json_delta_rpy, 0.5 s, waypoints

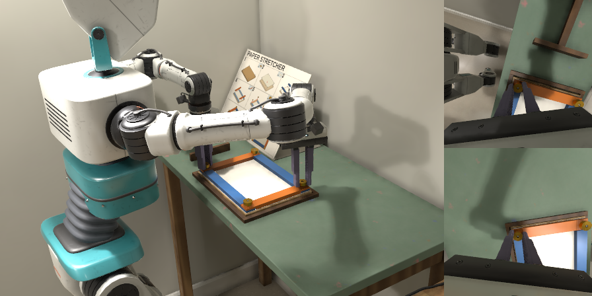R 501 -258 49, 0 0 -100, -92 40 0, 23. L 351 21 49, 0 0 -100, 95 32 0, 23. Base. Camera -365 -1206 771, 49 76 -43, 82 -56 -7

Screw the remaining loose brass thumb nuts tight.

{"right": {"position": {"x": 0.2, "y": 0.3, "z": 0.8}, "rotation": {"roll": 0.0, "pitch": 0.0, "yaw": 0.1}, "grip": 0.30}, "left": {"position": {"x": -0.3, "y": -0.3, "z": -0.8}, "rotation": {"roll": 0.0, "pitch": 0.0, "yaw": 0.2}, "grip": 0.30}, "base": {"forward": -0.5, "left": -0.1, "turn_left": 0.0}}
